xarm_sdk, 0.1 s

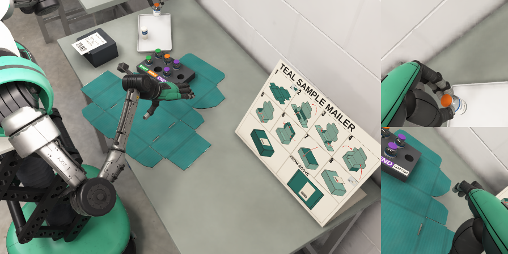R 438 -178 938, 0 0 -100, 98 18 0, 96, tips 15 -36 106, 21 130 107, 4 130 108, -12 131 104, -30 123 86. L 676 361 911, 0 2 -100, -100 -5 -1, 14, tips 14 -31 124, 24 -59 126, 6 -60 125, -10 -40 58, -21 -40 53. Base. Camera 81 -966 1947, 30 53 -79, 87 -50 -1
right.set_servo_cartesian([437.6, -178.2, 937.8, -179.9, -0.1, 100.6])
right.set_gripper_position(850)
right.move_thumb(15.4, -36.1, 106.1)
right.move_index(21.4, 130.1, 107.1)
right.move_middle(4.3, 130.4, 108.1)
right.move_ring(-12.5, 131.0, 104.1)
right.move_little(-29.9, 123.0, 85.9)
left.set_servo_cartesian([676.2, 360.6, 910.7, -179.7, 0.9, -87.1])
left.set_gripper_position(122)
left.move_thumb(14.3, -30.7, 124.3)
left.move_index(24.1, -59.0, 126.2)
left.move_middle(6.4, -59.9, 124.6)
left.move_ring(-9.6, -40.2, 58.1)
left.move_little(-21.1, -39.8, 52.7)
base.move(0.0, 0.0, 0.0)

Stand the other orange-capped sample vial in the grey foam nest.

right.set_servo_cartesian([437.1, -178.4, 938.0, -179.9, -0.1, 100.6])
right.move_thumb(15.5, -36.2, 105.6)
right.move_index(21.3, 130.1, 107.1)
right.move_middle(4.4, 130.5, 108.0)
right.move_ring(-12.4, 130.3, 104.6)
right.move_little(-30.5, 124.8, 83.4)
left.set_servo_cartesian([671.4, 352.0, 953.3, -179.7, 0.9, -87.6])
left.set_gripper_position(4)
left.move_thumb(16.3, -42.8, 121.3)
left.move_index(22.2, -50.1, 124.0)
left.move_middle(5.6, -56.6, 123.8)
left.move_ring(-10.4, -41.0, 57.3)
left.move_little(-20.9, -40.4, 51.9)
base.move(-0.1, 0.0, 0.0)
